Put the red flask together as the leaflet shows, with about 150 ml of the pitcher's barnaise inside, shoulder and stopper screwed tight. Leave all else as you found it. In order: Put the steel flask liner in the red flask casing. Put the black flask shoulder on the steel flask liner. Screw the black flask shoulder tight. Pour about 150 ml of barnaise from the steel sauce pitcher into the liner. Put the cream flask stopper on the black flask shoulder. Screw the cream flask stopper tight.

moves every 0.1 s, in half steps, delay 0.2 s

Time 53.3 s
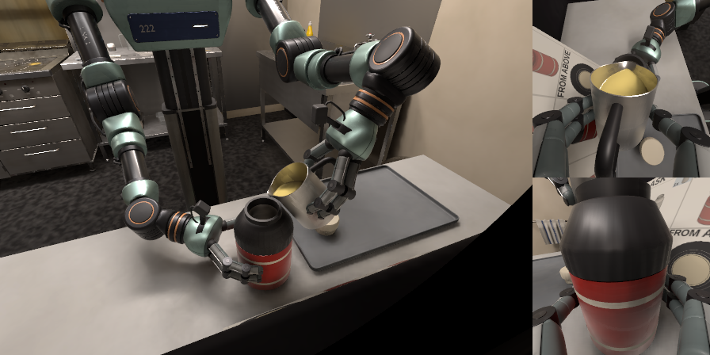C535 R496598331597513479478500402096t500442646i512555647m488555647e407552406 L517567333447582479475509597066t500543646i512460647m488459647e519532419

L499494502501500492500
L499492504502500486500
L499490504503500478500
L497486503505500472500
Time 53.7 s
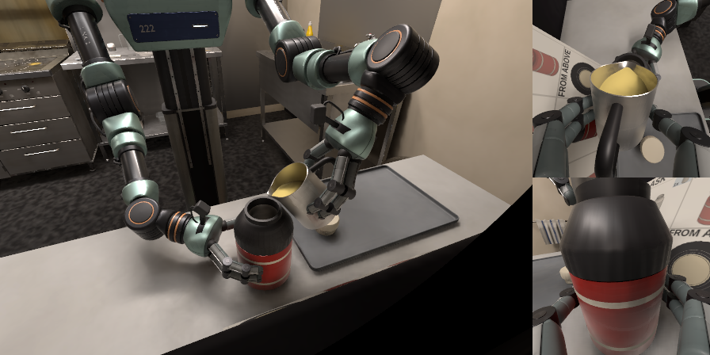C535 R496598331597513479479500402096t500442646i512555647m488555647e407552406 L517567333450584479476509597066t500543646i512460647m488459647e519531419

L495484503506500470500
L495482503506500470500
L496482501504500474500
L496486501502500482500
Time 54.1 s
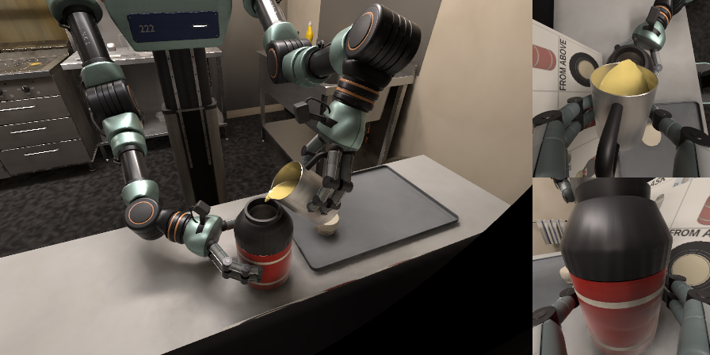C535 R496598331597513479479500402096t500442646i512555647m488555647e407552406 L517566334467593482477510597066t500543646i512460647m488459647e514532418

L497490501502500488500
L497494503
L499494504499500496500
L497494503499500496500
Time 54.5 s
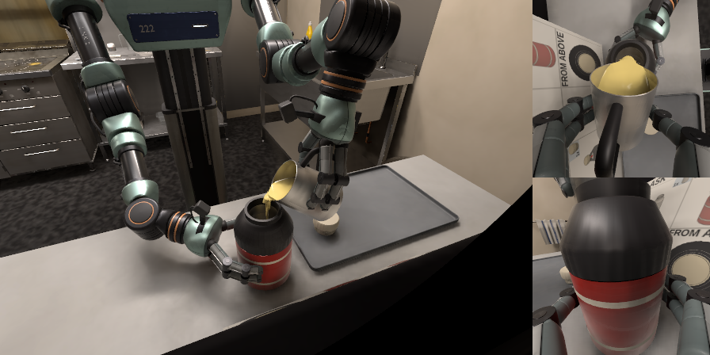C535 R496598331597513479479500402096t500442646i512555647m488555647e407552406 L517564333479596484479511597066t500543646i512460647m488459647e509532416

hold
L497494501501500498500
L499496502501500498500
L497494501501500496500
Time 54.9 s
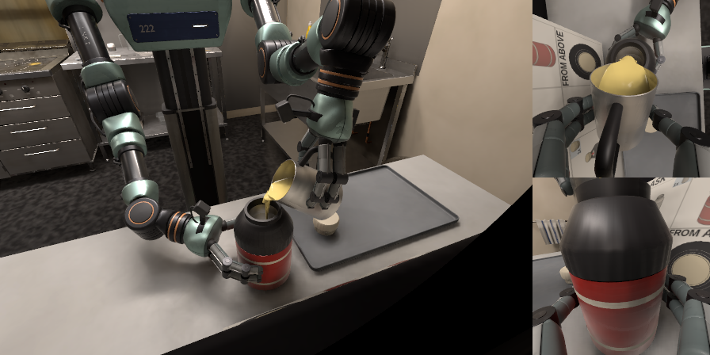C535 R496598331597513479479500402096t500442646i512555647m488555647e407552406 L517564333481597484479512597066t500543646i512460647m488459647e508532416

hold
L497494503499500497500
L499496504499500497500
hold
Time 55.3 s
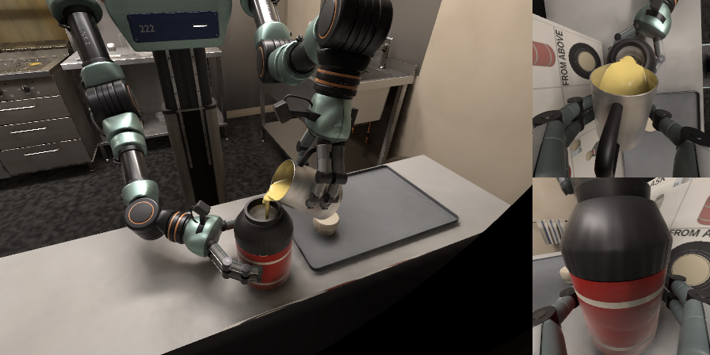C535 R496598331597513479479500402096t500442646i512555647m488555647e407552406 L517563333483597485479512597066t500543646i512460647m488459647e507532415

L499494502501500496500
hold
L497494501
L497494503501500498500
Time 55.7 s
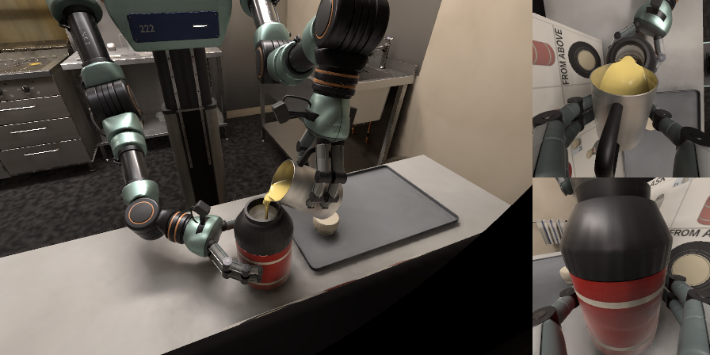C535 R496598331597513479479500402096t500442646i512555647m488555647e407552406 L517563333485598485479512597066t500543646i512460647m488459647e506532416

L497494503499500496500
hold
L497496501501500498500
L499494502501500498500
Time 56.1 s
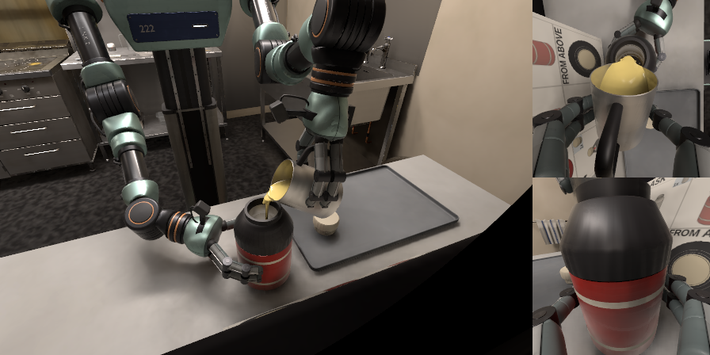C535 R496598331597513479479500402096t500442646i512555647m488555647e407552406 L517563333487598485480512597066t500543646i512460647m488459647e505532415

hold
L499494504499500497500
L497494503501500496500
L497494501501500496500
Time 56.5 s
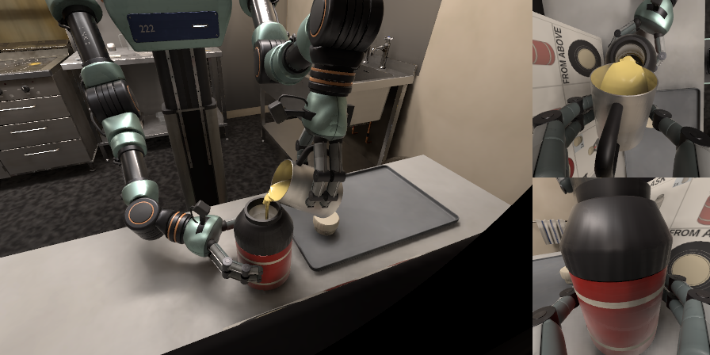C535 R496598331597513479479500402096t500442646i512555647m488555647e407552406 L517563333488598485480512597066t500543646i512460647m488459647e505532415

hold
L499496502499500497500
hold
L497494503501500496500
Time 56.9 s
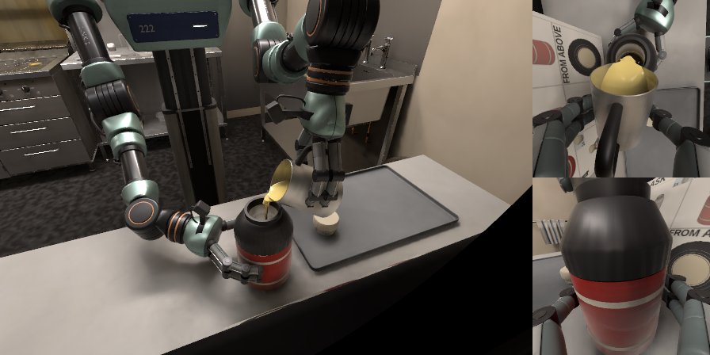C535 R496598331597513479479500402096t500442646i512555647m488555647e407552406 L516563333490598486480512597066t500543646i512460647m488459647e504532415

L497494503501500496500
hold
L497496503501500498500
hold
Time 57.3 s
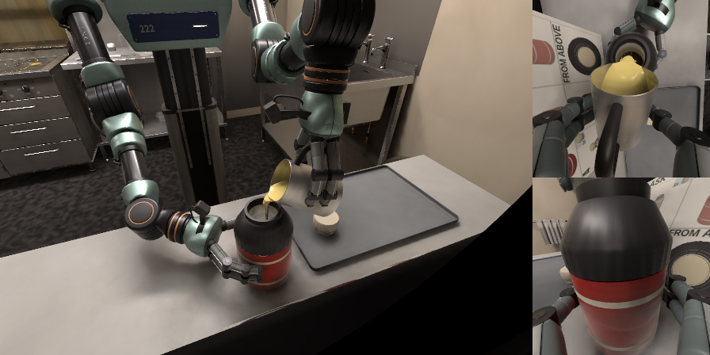C535 R496598331597513479479500402096t500442646i512555647m488555647e407552406 L516562333492599486480512597066t500543646i512460647m488459647e503532415

L497494501499500496500
hold
hold
L499494504501500498500
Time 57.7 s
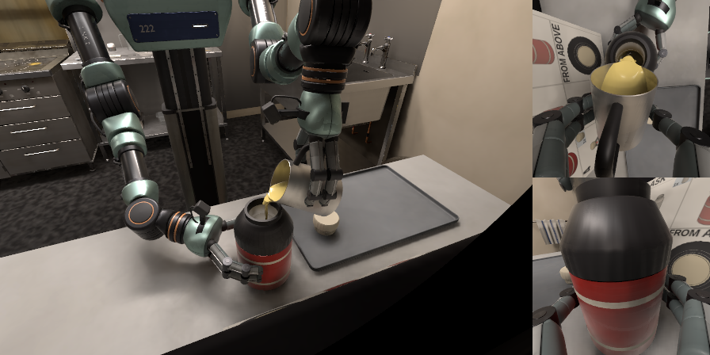C535 R496598331597513479479500402096t500442646i512555647m488555647e407552406 L516562333494599486481513597066t500543646i512460647m488459647e503532415

L499494504501500496500
hold
L497496501501500496500
hold
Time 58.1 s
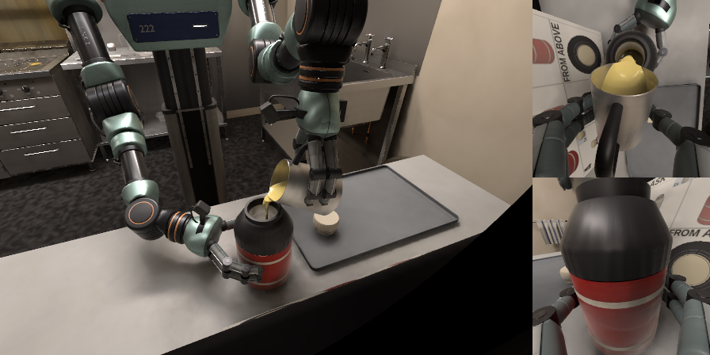C535 R496598331597513479479500402096t500442646i512555647m488555647e407552406 L516562333496599486481513597066t500543646i512460647m488459647e502532415

L497494501499500497500
L497494503499500497500
hold
L497496503501500496500
